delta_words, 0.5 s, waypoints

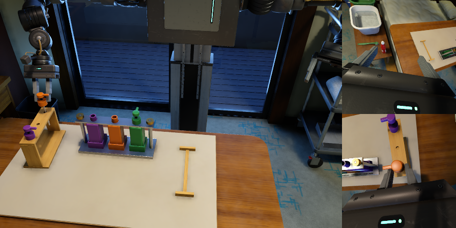R -464 634 909, 0 84 -54, -100 0 -1, 31. L 467 473 759, -42 64 -65, -85 -3 53, 110. Base. Camera 820, 0 61 79, 100 -1 0

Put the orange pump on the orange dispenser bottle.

R right 13 up 76 near 5 tipaway 0 close 10 L right 0 B500500500
